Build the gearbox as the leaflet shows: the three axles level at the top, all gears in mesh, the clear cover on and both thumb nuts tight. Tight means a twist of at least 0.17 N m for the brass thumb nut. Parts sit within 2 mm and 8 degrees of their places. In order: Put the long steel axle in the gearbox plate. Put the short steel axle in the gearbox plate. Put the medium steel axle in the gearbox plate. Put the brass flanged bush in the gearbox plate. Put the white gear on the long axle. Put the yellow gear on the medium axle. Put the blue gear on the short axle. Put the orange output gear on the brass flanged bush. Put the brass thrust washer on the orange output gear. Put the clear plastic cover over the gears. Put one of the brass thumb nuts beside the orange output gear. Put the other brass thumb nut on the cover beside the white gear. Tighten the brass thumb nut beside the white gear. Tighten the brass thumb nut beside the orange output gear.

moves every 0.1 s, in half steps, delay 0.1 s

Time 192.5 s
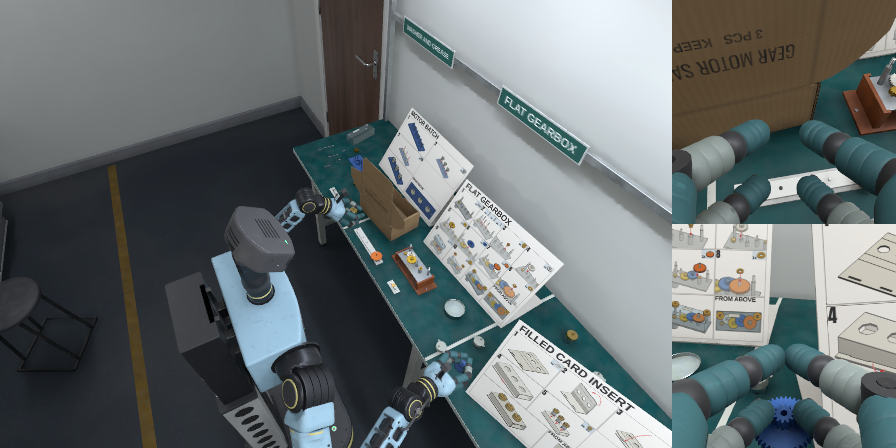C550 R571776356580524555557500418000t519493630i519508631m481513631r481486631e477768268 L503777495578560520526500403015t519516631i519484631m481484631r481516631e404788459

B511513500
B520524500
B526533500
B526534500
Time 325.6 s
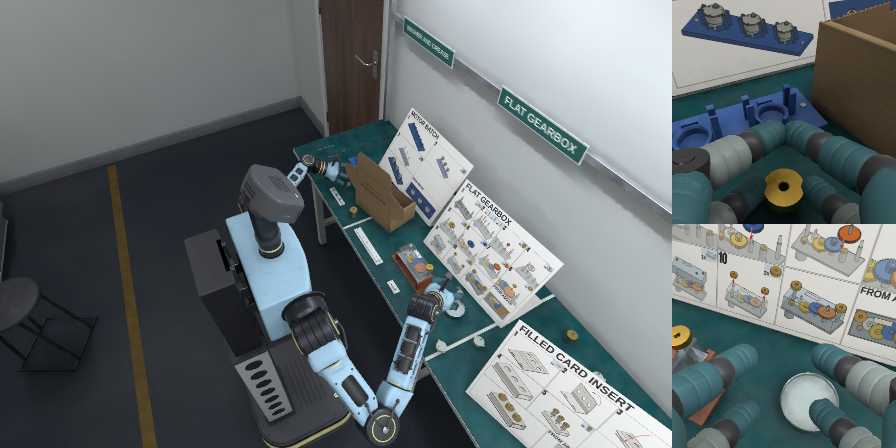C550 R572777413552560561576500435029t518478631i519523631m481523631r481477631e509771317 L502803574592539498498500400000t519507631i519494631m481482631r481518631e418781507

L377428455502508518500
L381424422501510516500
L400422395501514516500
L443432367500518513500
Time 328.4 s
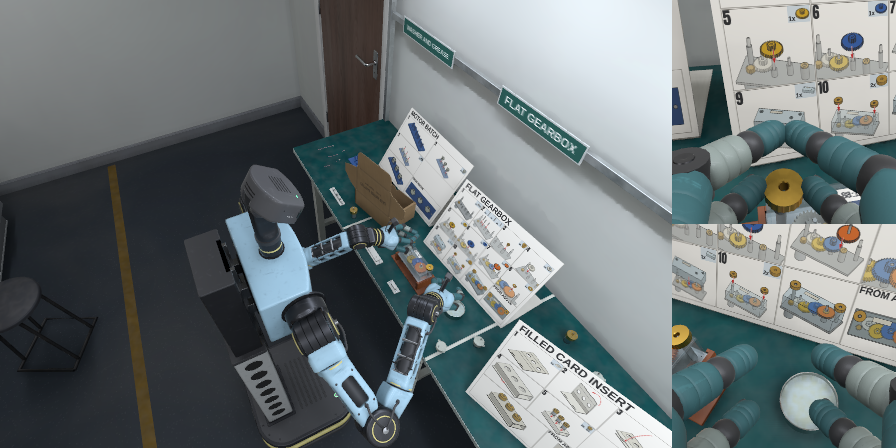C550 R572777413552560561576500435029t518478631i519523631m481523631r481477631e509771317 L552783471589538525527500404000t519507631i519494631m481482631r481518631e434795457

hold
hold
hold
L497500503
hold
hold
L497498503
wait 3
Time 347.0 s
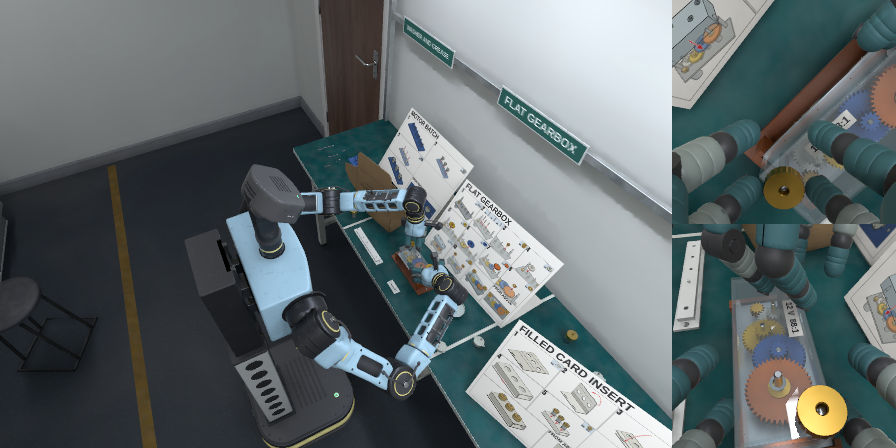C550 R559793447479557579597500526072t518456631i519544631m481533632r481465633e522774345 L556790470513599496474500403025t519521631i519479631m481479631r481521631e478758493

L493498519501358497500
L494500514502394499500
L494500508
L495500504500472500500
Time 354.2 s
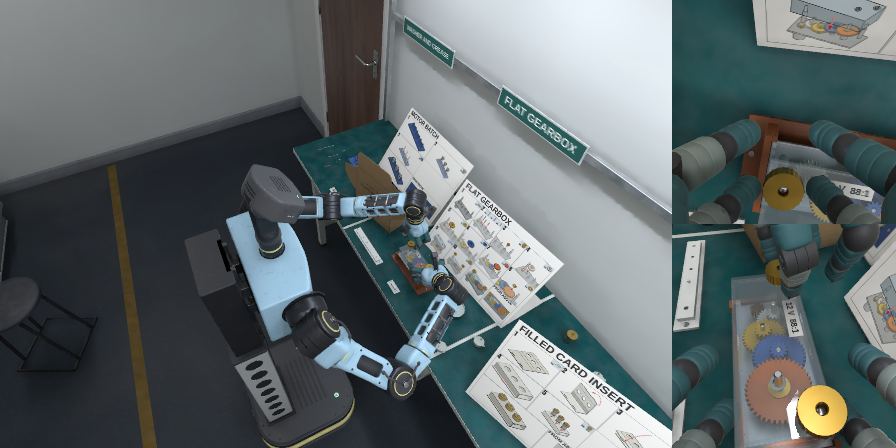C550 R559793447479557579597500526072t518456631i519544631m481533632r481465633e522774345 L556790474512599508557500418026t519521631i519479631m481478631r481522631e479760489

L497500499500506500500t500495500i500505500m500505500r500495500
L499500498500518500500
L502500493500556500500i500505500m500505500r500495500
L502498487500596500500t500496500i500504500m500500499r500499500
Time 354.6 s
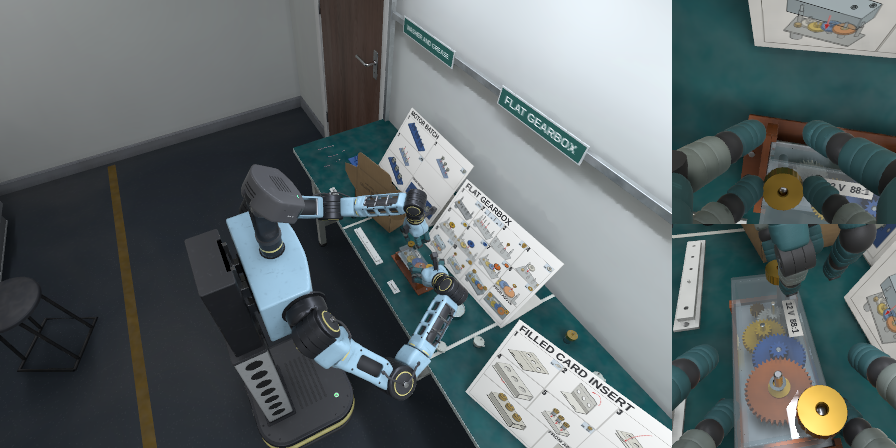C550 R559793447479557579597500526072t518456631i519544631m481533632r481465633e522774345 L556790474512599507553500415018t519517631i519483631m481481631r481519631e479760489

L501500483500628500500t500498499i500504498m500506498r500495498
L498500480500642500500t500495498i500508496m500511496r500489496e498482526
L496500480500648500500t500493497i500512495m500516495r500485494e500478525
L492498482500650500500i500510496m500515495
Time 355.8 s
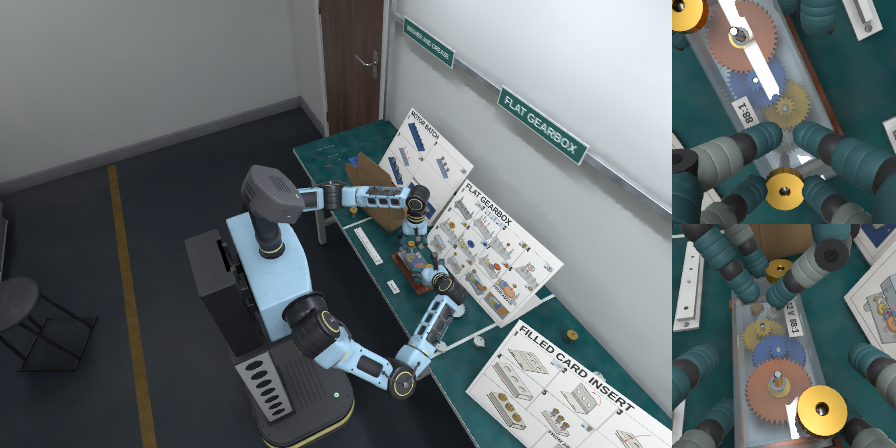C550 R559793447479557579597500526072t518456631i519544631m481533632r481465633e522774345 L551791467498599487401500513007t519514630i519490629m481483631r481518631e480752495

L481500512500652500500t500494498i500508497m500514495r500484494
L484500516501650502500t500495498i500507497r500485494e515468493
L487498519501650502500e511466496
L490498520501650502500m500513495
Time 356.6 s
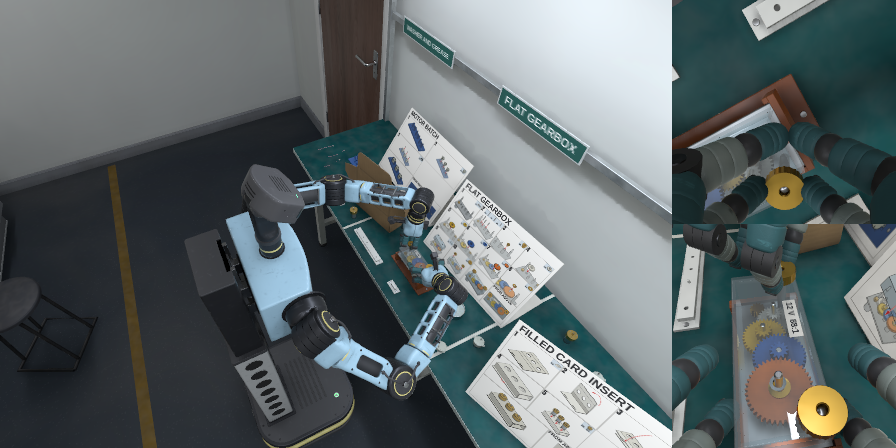C550 R559793447479557579597500526072t518456631i519544631m481533632r481465633e522774345 L548791472487599502518501598002t519511629i519493628m481483631r481518631e483745496

L504500513502606499500t500497499i500504498m500512495r500487495
L502500508502562499500t500494498i500508496m500514494r500485494
hold
Li500504498
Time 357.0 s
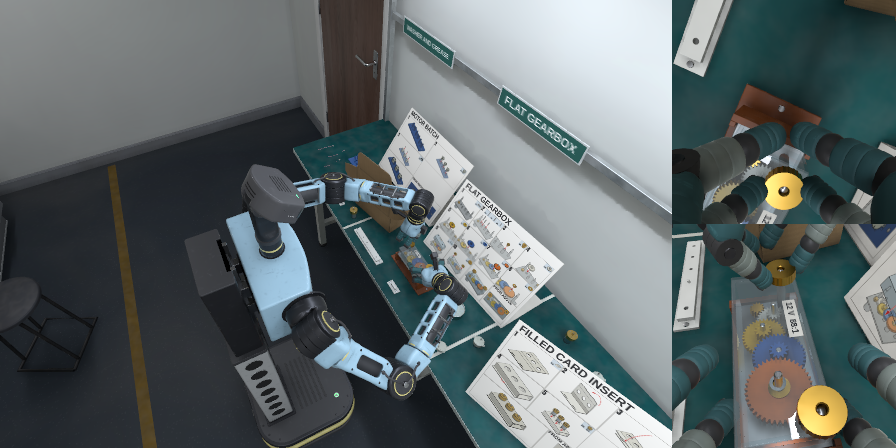C550 R559793447479557579597500526072t518456631i519544631m481533632r481465633e522774345 L549791474490599509566500575000t519510628i519495627m481483630r481517631e483743496

hold
Li500501500
Lt500499500r500486495
L498498501500494500500t500502501i500497502m500510497r500490497
L496498499500482500500t500508502i500490503m500502499r500498499
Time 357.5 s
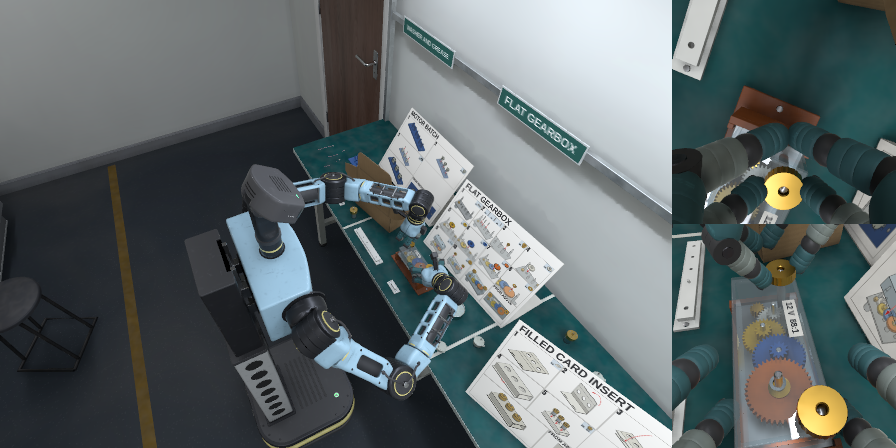C550 R559793447479557579597500526072t518456631i519544631m481533632r481465633e522774345 L549791475490599509568500574000t519510628i519495627m481483630r481517631e483743496

L494498494500446500500t500511502i500485504m500497500r500503500
L492498488500404500500t500509502i500486503m500496500r500504500
L490498482500374500500i500491502r500504500e503508491
L491500480500358500500t500502501m500498501
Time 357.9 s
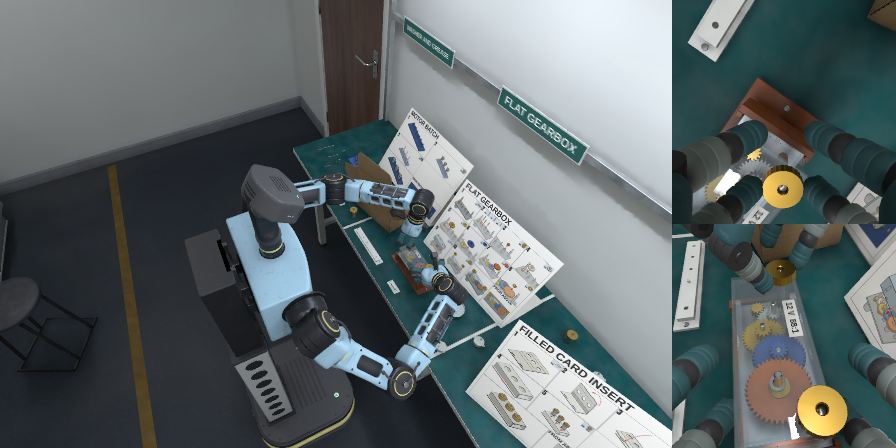C550 R559793447479557579597500526072t518456631i519544631m481533632r481465633e522774345 L548791473488599506542500591022t519520631i519482630m481480631r481520631e483743496

L496500480500352500500r500501500
L500500479498350501500
L505500482498350501500m500501500
L509500482498350501500
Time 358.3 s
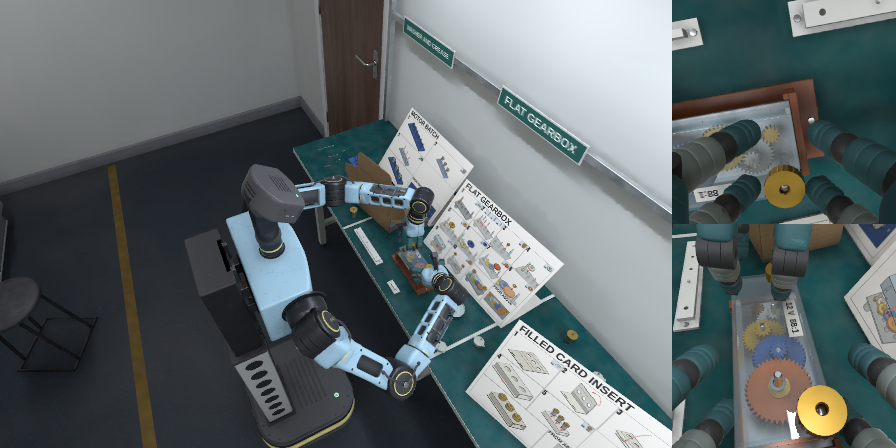C550 R559793447479557579597500526072t518456631i519544631m481533632r481465633e522774345 L548791469488599494456500590025t519521631i519479631m481478631r481522631e482747495

L512500486500350500500
L513500489500350500500e491520505
L517500493500350500500
L518498497499348498500
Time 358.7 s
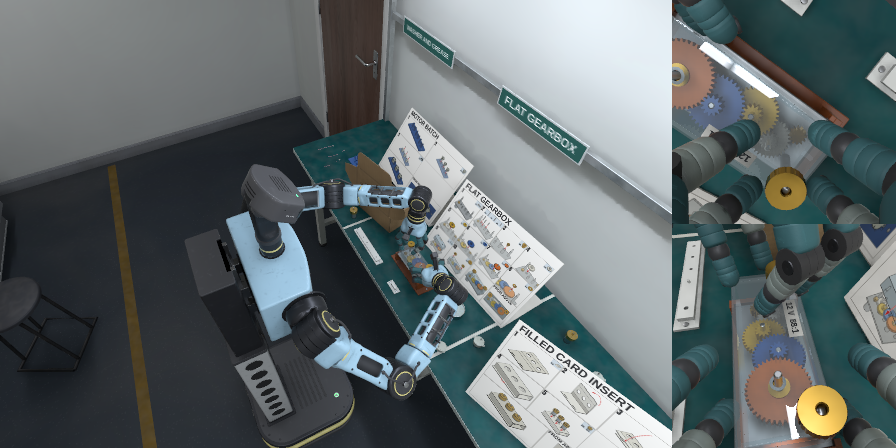C550 R559793447479557579597500526072t518456631i519544631m481533632r481465632e522774345 L550791467494599488408500540025t519521631i519479631m481479631r481522631e481750495

L518498498497348499500
L518498505499348498500
L517498507499350498500
L514498512500350500500
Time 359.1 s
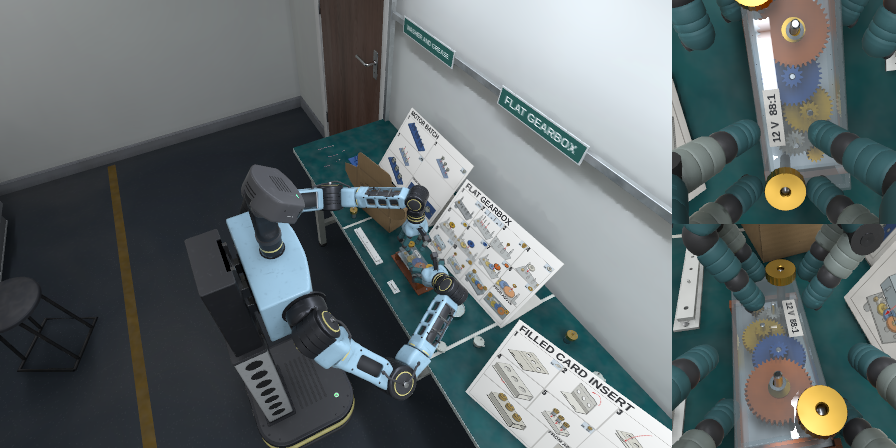C550 R559793447479557579597500526072t518456631i519544631m481533632r481465633e522774345 L554791468505599488408500461025t519521631i519479631m481479631r481521631e479753496

L511498515499350498500
L508500518499350498500
L504500520499350498500e500516485
L500500521499350498500e503512482
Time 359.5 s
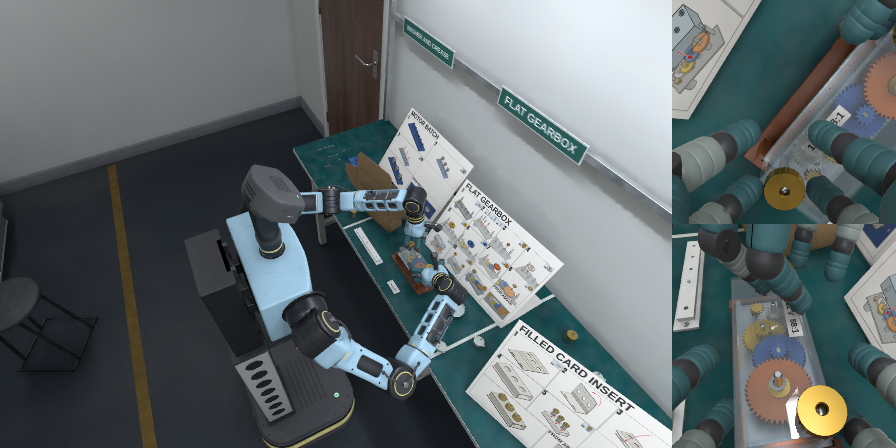C550 R559793447479557579597500526072t518456631i519544631m481533632r481465633e522774345 L556791470513599495464500407025t519521631i519479631m481479631r481521631e479757494

L498498520499350498500e505510477
L493498519500356500500e507510475
L492498515502394499500
L494500508502438499500
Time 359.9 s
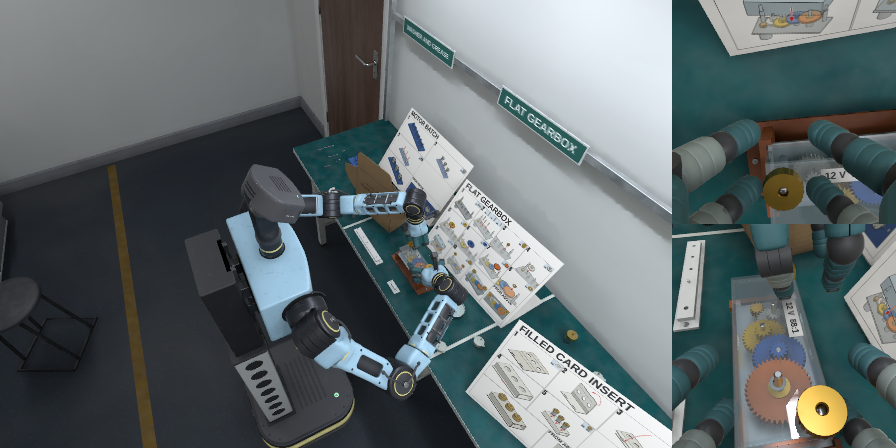C550 R559793447479557579597500526072t518456631i519544631m481533632r481465632e522774345 L556791474512599506547500412025t519521631i519479631m481479631r481521631e479759490

hold
L496500501500490500500
hold
hold
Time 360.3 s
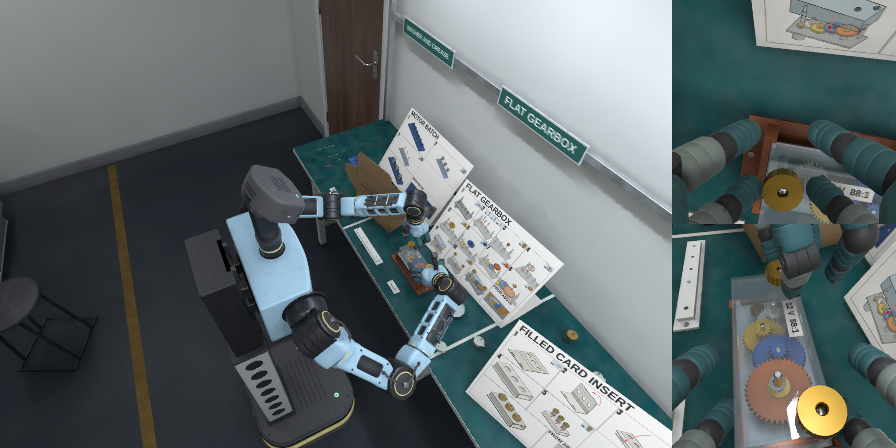C550 R559793447479557579597500526072t518456631i519544631m481533632r481465632e522774345 L556791474511599508557500418025t519521631i519479631m481479631r481521631e479760490

hold
L497498499500506500500t500494500i500505500m500505500r500496500
L499498498500518500500
L502498493500556500500t500494500i500505500m500502500r500496500
L502500487500596500500i500504500m500500499r500496500
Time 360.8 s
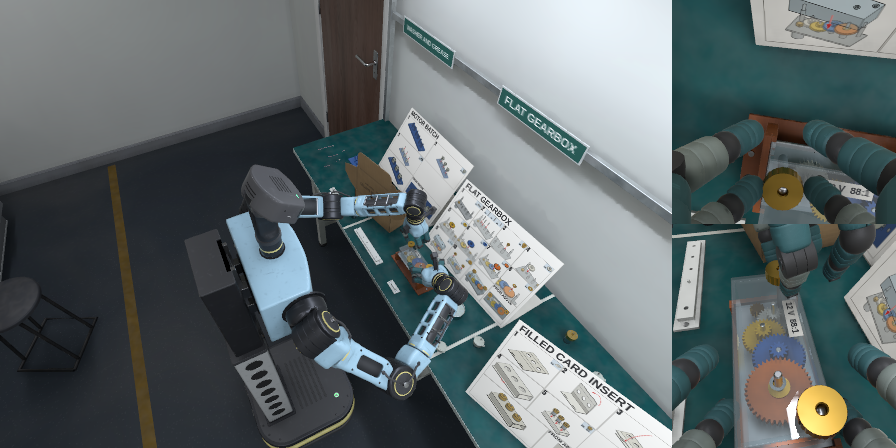C550 R559793447479557579597500526072t518456631i519544631m481533632r481465632e522774345 L556791474512599507553500415017t519516631i519483631m481481632r481519631e479760490

L501500483500626500500t500497499i500504499m500506498r500496499
L498500482500642500500t500495497i500508497m500512496r500491497
L494500481499648498500t500492496i500512494m500517494r500487495e499480523
L492498482499650498500r500487495
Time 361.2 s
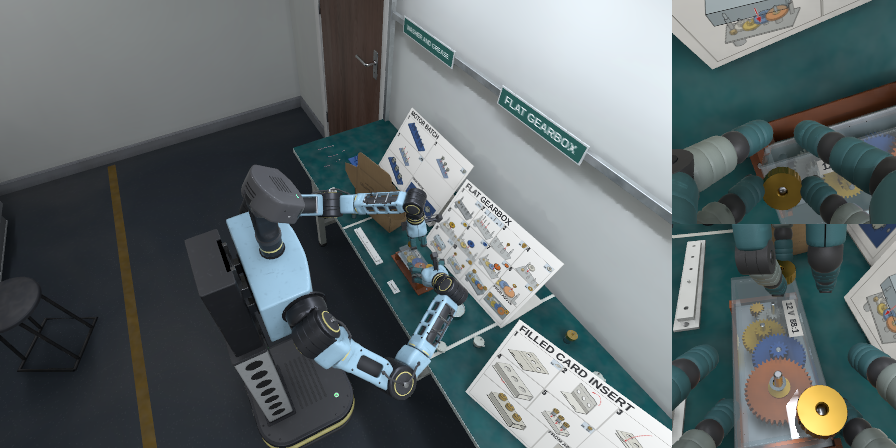C550 R559793447479557579597500526072t518456631i519544631m481533632r481465632e522774345 L556791471513599501501500400009t519512630i519487630m481482631r481517631e479758492

L488498483499650498500i500507497
L484498484498650501500i500503499
L481500487498650501500t500504502i500494503m500505499r500496499
L481500491498650501500t500505502i500493503m500504499r500497499
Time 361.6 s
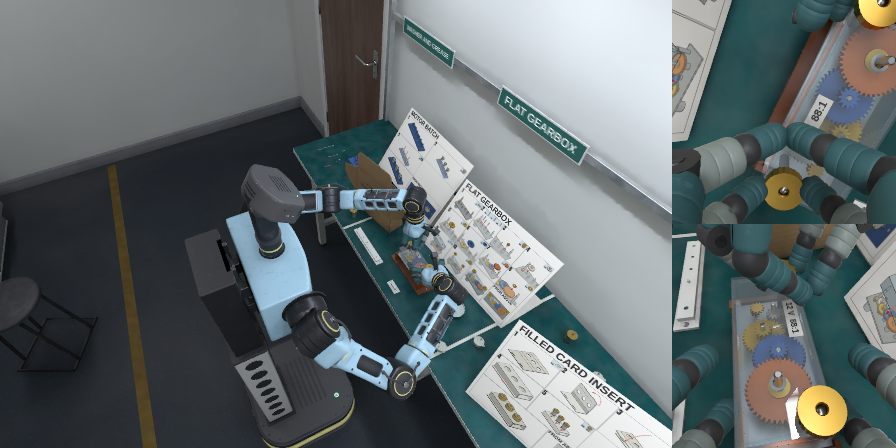C550 R559793447479557579597500526072t518456631i519544631m481533632r481465632e522774345 L555791468510599491429501430000t519507628i519494627m481483631r481517631e478755495

L477500495500652500500
L477500499500652500500t500499499i500502499m500510496r500491497
L476500503500652500500t500494498i500509496m500515494r500486495
L478500509500650500500
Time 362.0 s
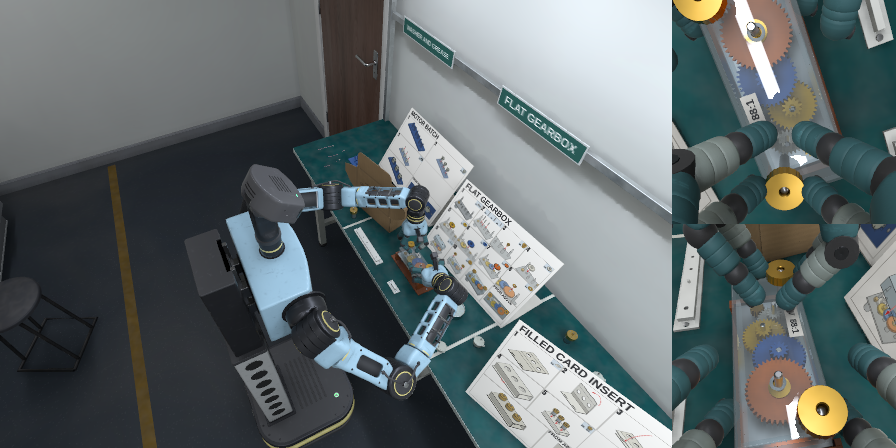C550 R559793447479557579597500526072t518456631i519544631m481533632r481465632e522774345 L552791467500599487400500503007t519512630i519489629m481483631r481518631e480752496

L481498512498650501500m500514495
L482498516501650502500i500503499e514466498
L487500519501650502500t500504502i500494503m500505499r500496499
L490500520500652500500t500505502i500493503m500503499
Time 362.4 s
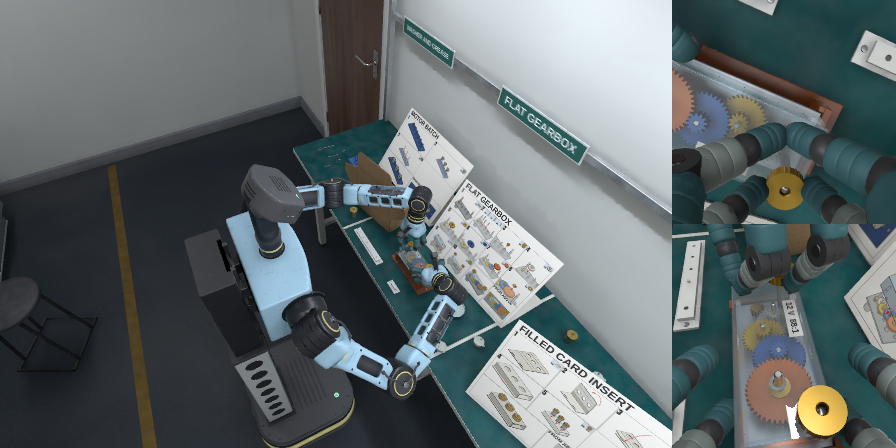C550 R559793447479557579597500526072t518456631i519544631m481533632r481465632e522774345 L549791468490599491433500575000t519507628i519494627m481484630r481518631e481748495

L494500521500652500500i500494502m500504499r500496499
L496500522500652500500t500499499i500501499m500509497r500491497
L501500523501650502500t500494497i500509496m500514495r500485495
L504500520503642501500i500509496
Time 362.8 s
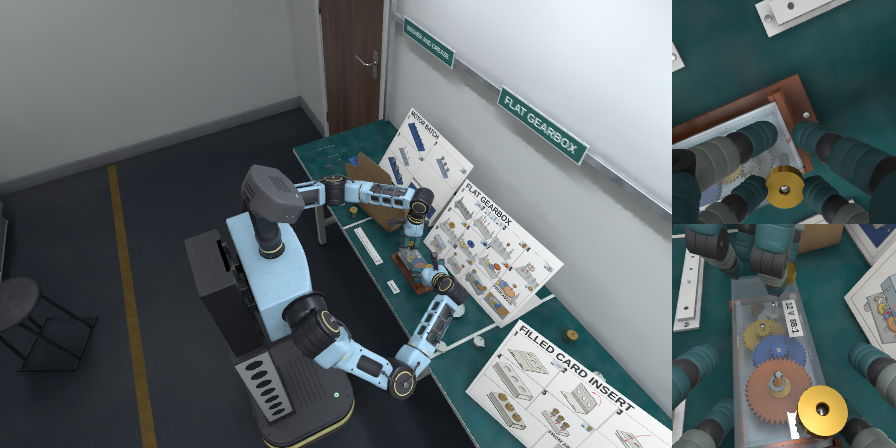C550 R559793447479557579597500526072t518456631i519544631m481533632r481465632e522774345 L548791472487599501508500600007t519512630i519489629m481483631r481518631e482744496

L504500513503606501500m500514495r500486495
L502500508i500503499
L499500504500528500500t500504502i500494503m500505499r500496499
L499500503t500505502i500493503m500504499r500497499
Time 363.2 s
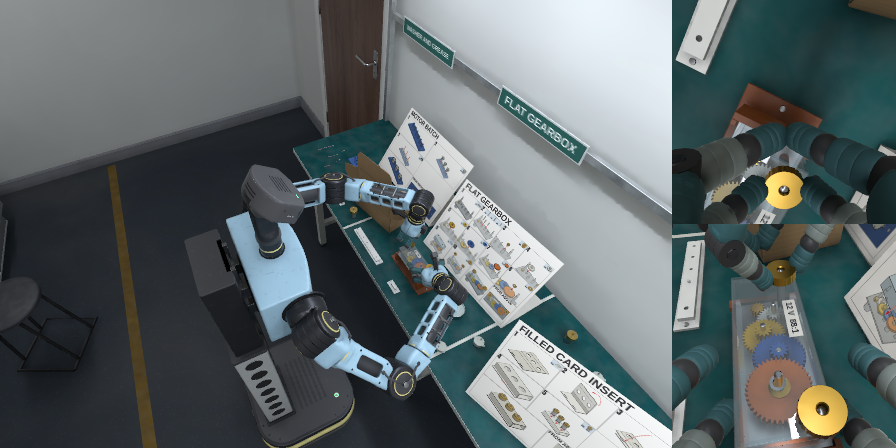C550 R559793447479557579597500526072t518456631i519544631m481533632r481465632e522774345 L549791474489599509567500575000t519508628i519494627m481483631r481517631e483742496

Li500494502
Lt500499500i500501499m500509497r500491497
Lt500494498i500509496m500515495r500486495
hold
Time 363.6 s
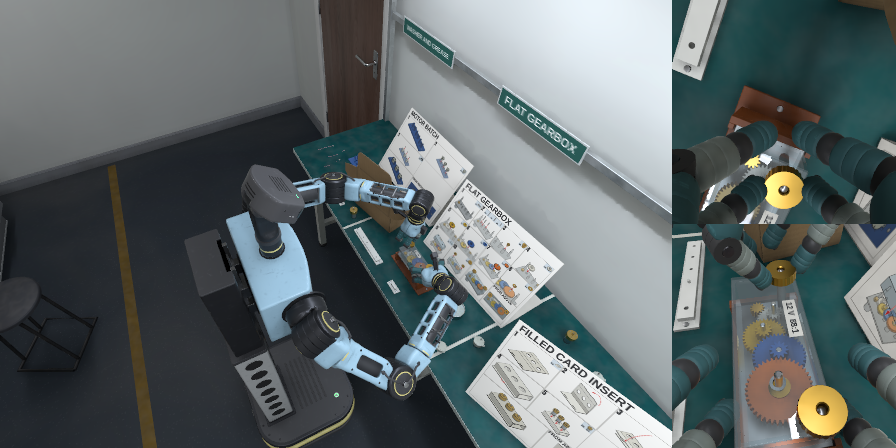C550 R559793447479557579597500526072t518456631i519544631m481533632r481465632e522774345 L549791474490599509568500573007t519512630i519489629m481483631r481518631e483742496

L498500501500494500500t500500499i500502499m500510496r500490496
L496500499500482500500t500508502i500491503m500502499r500498499
L494500494500444500500t500512502i500485503m500497500r500503500
L490500488502404499500t500511502i500486503m500496500r500504500
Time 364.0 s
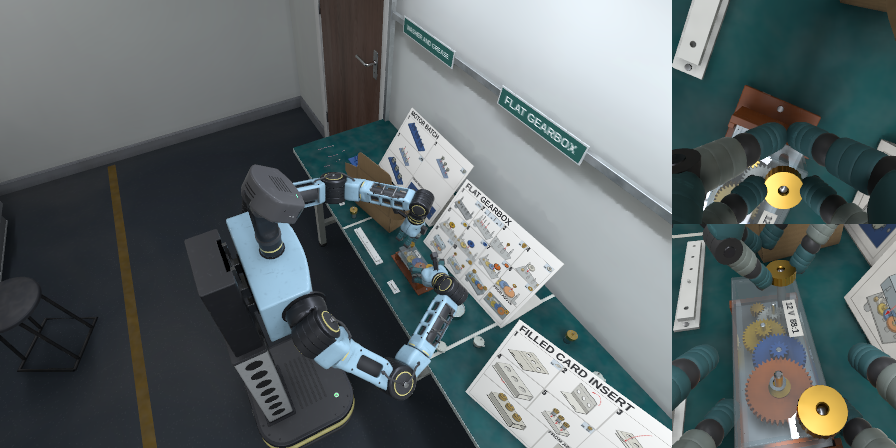C550 R559793447479557579597500526072t518456631i519544631m481533632r481465632e522774345 L549791474489599509566500575001t519510629i519493628m481483631r481517631e483743496

L491500484502374499500i500491502r500504500e501510491
L494500481500358500500m500497500r500502500e500512494
L497500478500352500500m500498501e498514494
L500500479500350500500m500498501e497518497
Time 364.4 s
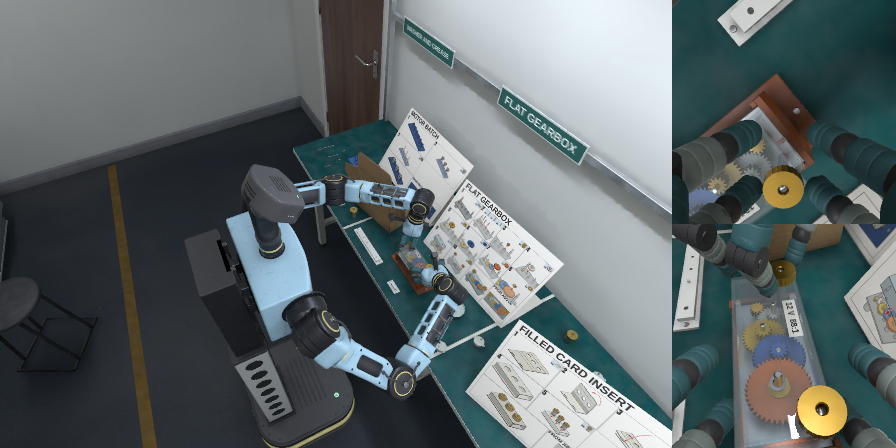C550 R559793447479557579597500526072t518456631i519544631m481533632r481465632e522774345 L548791472486599501505500600025t519521631i519479631m481479631r481521631e483745495

L504500480500350500500
L507500483498350501500
L512500486498348501500
L515500489498348501500
